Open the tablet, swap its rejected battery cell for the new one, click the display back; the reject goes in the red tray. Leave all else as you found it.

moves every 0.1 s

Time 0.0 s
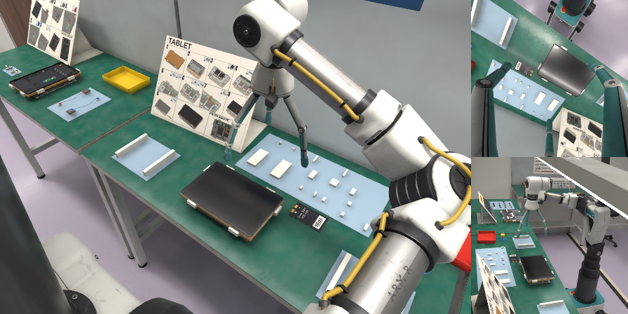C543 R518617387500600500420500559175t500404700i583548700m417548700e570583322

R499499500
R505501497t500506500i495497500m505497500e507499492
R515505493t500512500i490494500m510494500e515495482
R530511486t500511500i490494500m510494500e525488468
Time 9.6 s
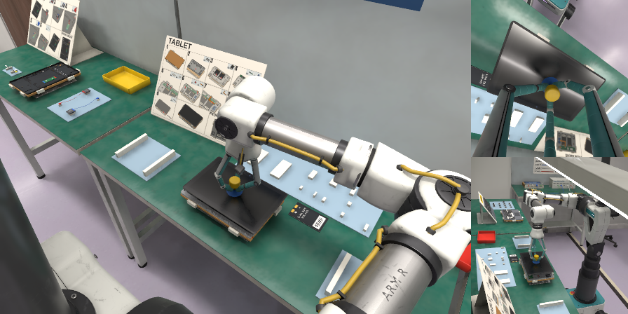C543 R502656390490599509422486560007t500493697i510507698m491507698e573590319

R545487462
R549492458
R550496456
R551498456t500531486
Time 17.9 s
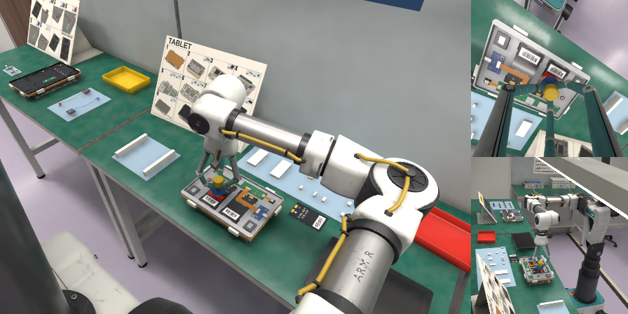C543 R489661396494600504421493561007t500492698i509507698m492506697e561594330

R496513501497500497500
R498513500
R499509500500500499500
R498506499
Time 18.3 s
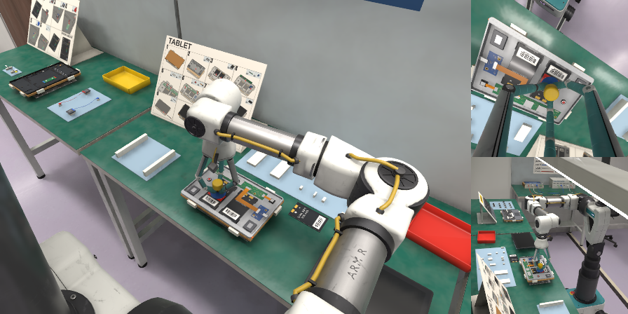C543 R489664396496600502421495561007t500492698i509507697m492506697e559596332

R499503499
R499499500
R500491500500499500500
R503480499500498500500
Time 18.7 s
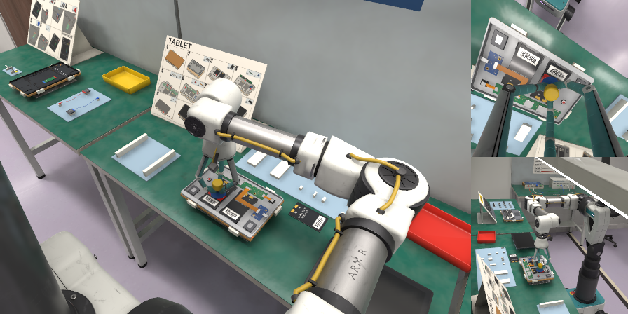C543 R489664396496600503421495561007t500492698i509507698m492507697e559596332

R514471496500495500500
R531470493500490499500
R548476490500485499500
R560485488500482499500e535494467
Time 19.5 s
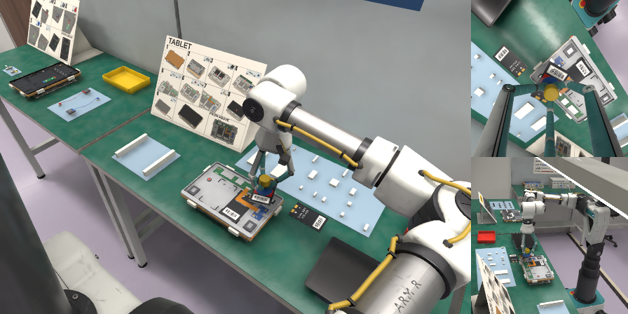C543 R520654390495600501406495533007t500492698i509507698m492507697e577591315

R567499486500481499500
R568499486500481499500
R568499486500482499500
R568498486500482499500e518501467
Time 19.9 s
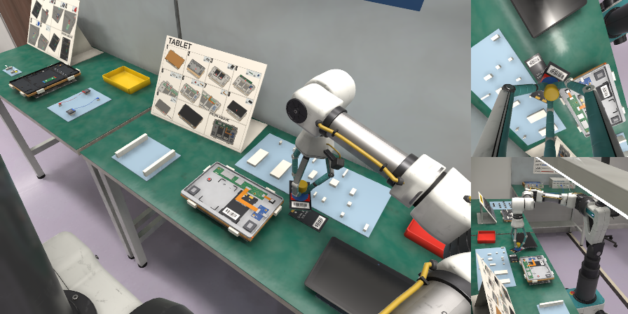C543 R546654385496600500401496510007t500492698i509507698m492507697e585593303

R568498486500482499500e516500469
R569498486499481499500e513500472
R568499486499481499500e511501474
R568498486500481499500e509501478
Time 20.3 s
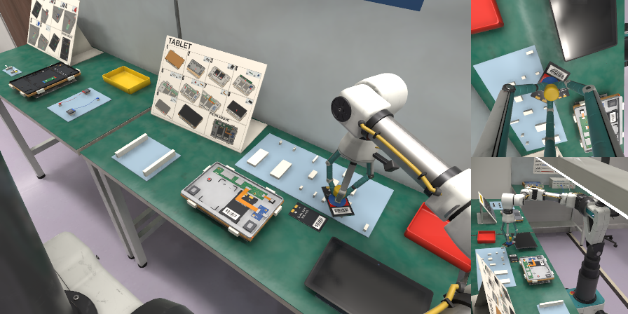C543 R569654381496600499401496488007t500492698i509507698m492507697e590593293

R568499486500481499500e508501480
R568498486500481499500e506501483
R568498486500481500500e505501487
R568498486500481500500e503500491
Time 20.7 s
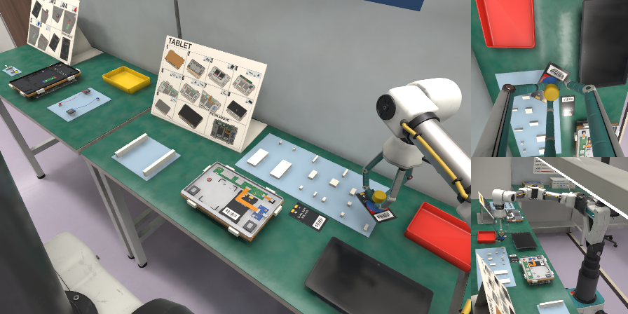C543 R592654376496600498406495467007t500492698i509507698m492507697e592593287

R568498485500482499500e502500494
R568498486500482499500e500499499
R567498486500481499500e498499503
R568499486500481499500e497499510
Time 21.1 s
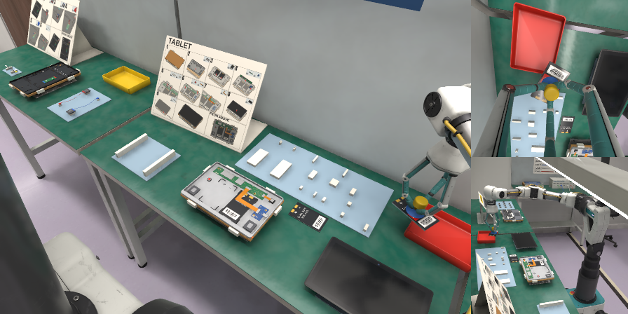C543 R615654372496600497415495448007t500492698i509507698m492507697e593592285

R564505486500480499500e496501516
R559515487500480499500e494505519
R545524490500482499500
R529529493500485499500
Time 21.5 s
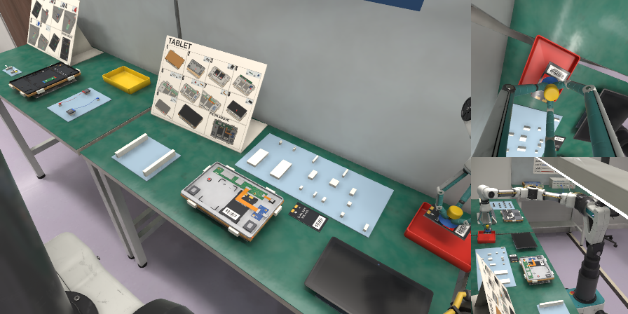C543 R635659368496600496428495431007t500492698i509507698m492507697e591593290

R514525496500490499500
R504515498
hold
Ri448472464m552477466
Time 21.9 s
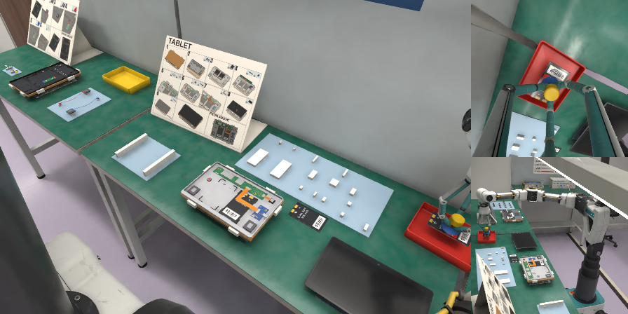C543 R637665368497600496433495426007t500492698i509507698m492507697e590596292

R498499499500500499500
hold
hold
R498498500
R498500500
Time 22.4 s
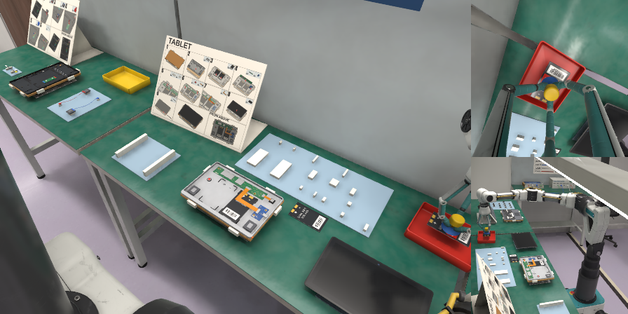C543 R637665368498600496432495426007t500492698i509507698m492507697e591596291

R497508500
R496518499499500501500
R496525499
R497526500
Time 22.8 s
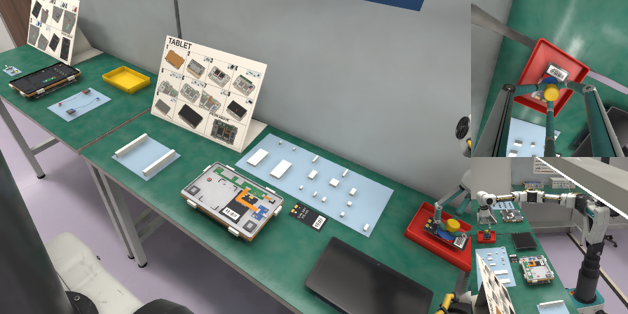C543 R637671368497600495433494426007t500492698i509507698m492507697e590599292

R497521500
R497515499499500499500
R495506500497500493500
R493503501494500486500e501500498
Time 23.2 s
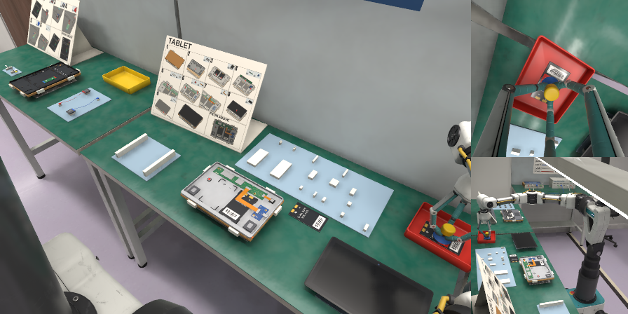C543 R636675368500600493432495427007t500492698i509507698m492507697e590601292

R490502503492500481500
R489501503491500479500
R489501503492500480500
R490502502492500482500i447472463m551477468
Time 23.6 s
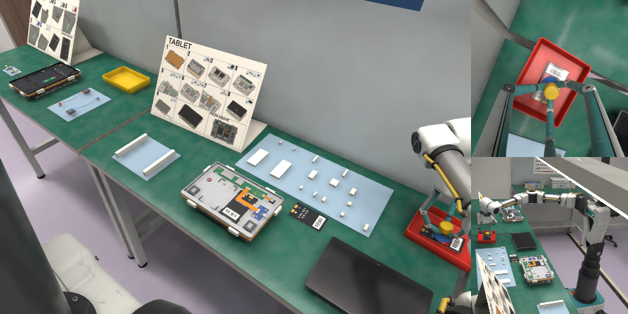C543 R635674368522596485432504427008t500491698i511506698m493506696e590600291

hold
hold
R497505499498500497500t501534484i446474462m549477469
hold
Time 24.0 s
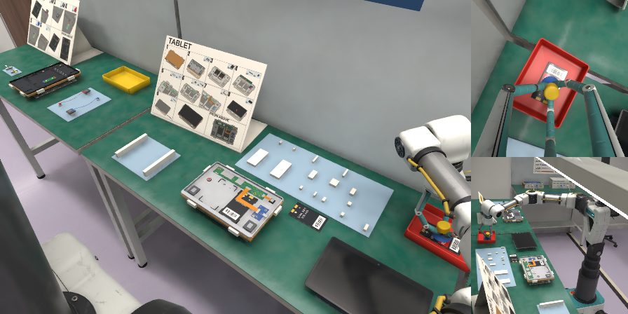C543 R635674369529594482432507427008t500491698i511505698m493507696e590600292

hold
hold
R499499498
R499494498
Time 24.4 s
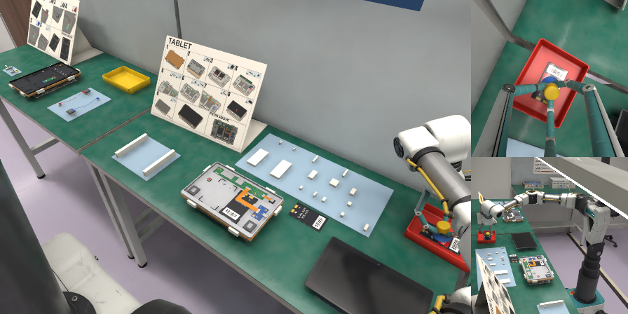C543 R634674369529594481432507427008t500492698i511506698m493507697e590600293

R499484498
R496473499t501533484i445474462m548475469
R484462503501499501500
R471459506501499503500e500481501
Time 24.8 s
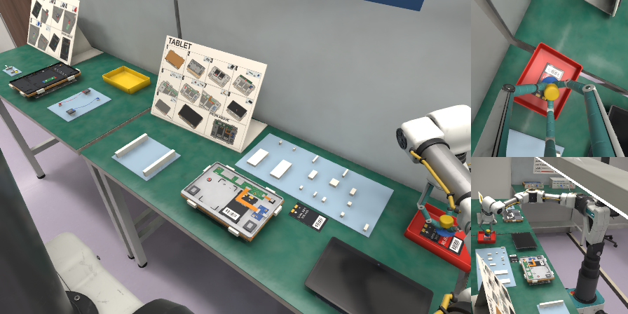C543 R632666369529594482433507426007t500492698i511506698m493507697e590598292

R455467509501498506500
R445478511501498507500
R438490513502498508500
R436495514502499508500t501533485i445475462m548474469
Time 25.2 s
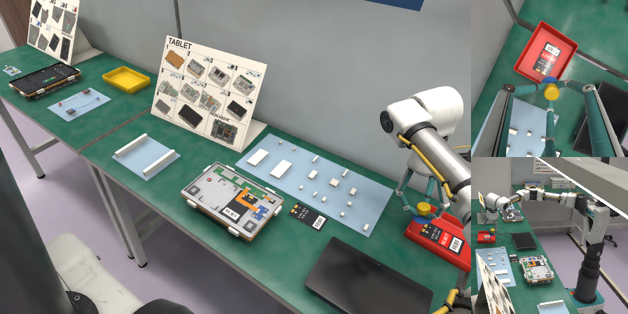C543 R615659373522596484434503425007t500492698i511506698m493507697e590594292

R435497514502499508500t501533485
R434498514502499508500t501533484e496501509
R434498513502498508500t501533484
R435498513502498507500t501533484
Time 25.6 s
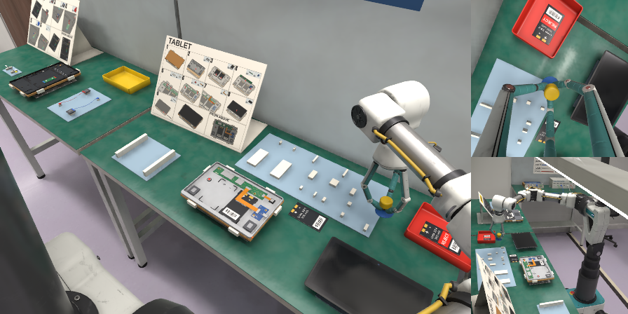C543 R593659377514598487435500424007t500492698i510506698m493506697e589594294

R435498513502498507500t501533484
R435499513502499507500t501533484i445475461m548474469
R435499514502499508500t501533484e492504516
R436501514502498508500t501533484e491504517
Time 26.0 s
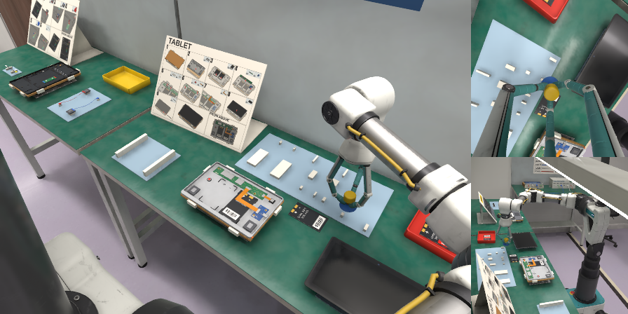C543 R571659382507599490437496423007t500492697i510506698m492506697e587595299

R439506513502498508500t501533484
R444514511502498508500t502533484
R459521508502499506500t502533484
R475525505502499505500t502533484
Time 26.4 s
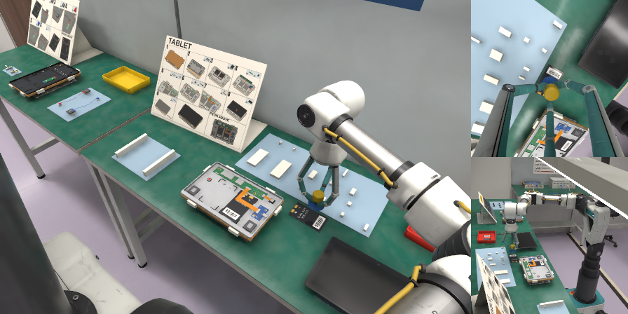C543 R555663385500600492439493421007t500492697i510507698m492506697e584598304

R488518502t502533484
R495510500t502533484
Rt502533484
Rt502533484
Rt502533484
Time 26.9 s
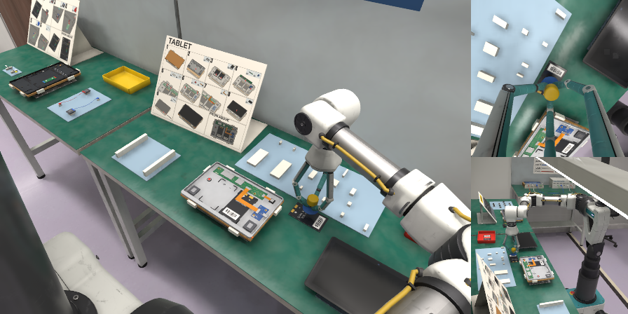C543 R552668386497600493439493421007t500492697i510507698m492506697e584602304

Rt502533484m548474469
R498503499t502533484i445474461
R498511499500500501500t502533484
R498518498t502533484
R498522498t502533485
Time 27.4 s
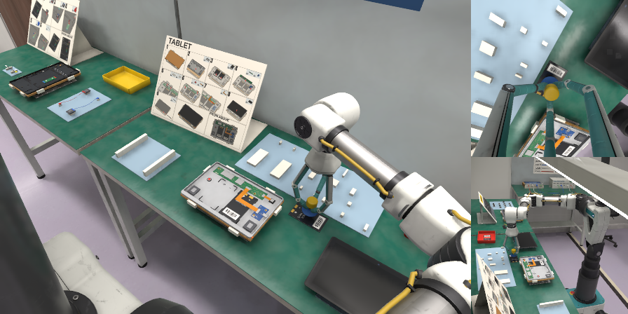C543 R552671386496600493439492421007t500492697i509507698m492506697e584603304

R498520499t502533485
R498515499t502533485
R499510500t502533485
R499506500t502533485
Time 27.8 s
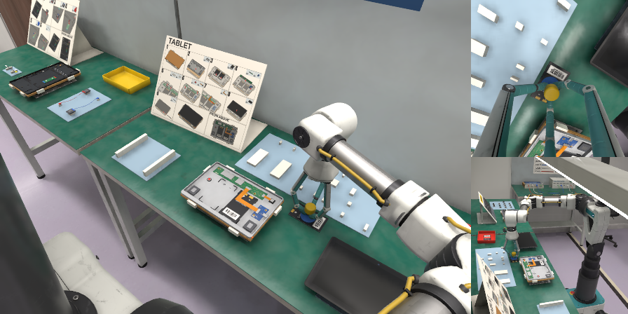C543 R552676385496600493439492421007t500492697i509507698m492506697e584606303

R499504500t502533485
R499499500t502533485
R500491499t502533485e501493499
R502480499t502533485
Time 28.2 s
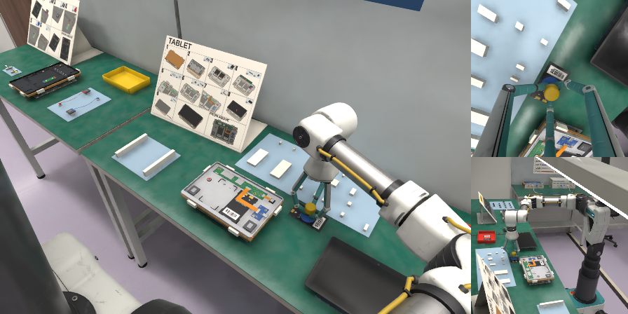C543 R552676385496600493439492421007t500492698i509507698m492506697e584606304

R502464498t502533484
R500449498500501500500t502533484
R492447500500505500500t502533485i446473461m548475470
R480454503500512500500t502533485
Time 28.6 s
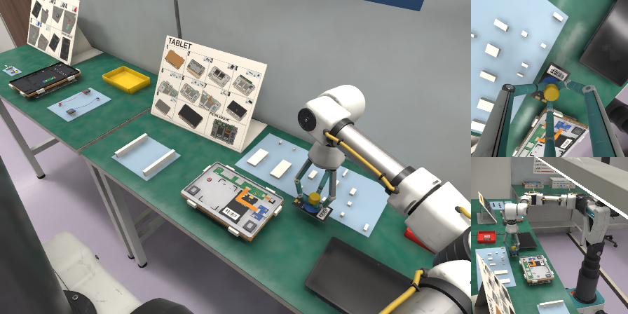C543 R552665385496600493439492421007t500492697i509507698m492506697e584599303

R471468504500518499500t502533485
R468481505500522499500t502533485e493489512
R468490505500524499500t502533485e493493512
R468495505500524500500t502533485e493496511
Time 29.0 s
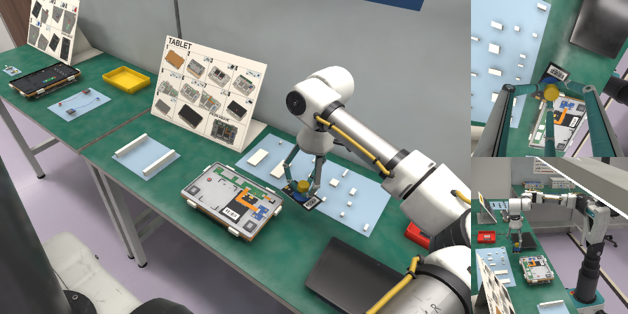C543 R543654387496600494422493438007t500492698i509507698m492506697e582595307

R466497505500524500500t502533485e492498512
R464498506500523500500t502533485
R462499506500523499500t502533485
R461499506500523499500t502533485
